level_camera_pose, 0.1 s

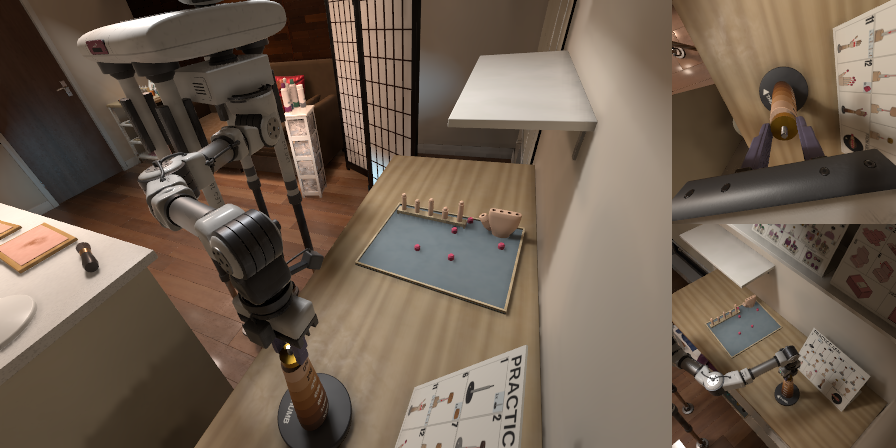R -135 443 272, 0 100 -1, 87 0 -49, 34. Base. Camera 680, -8 60 80, 99 14 0
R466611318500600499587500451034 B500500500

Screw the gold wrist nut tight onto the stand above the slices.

R466611318501600499554499416025
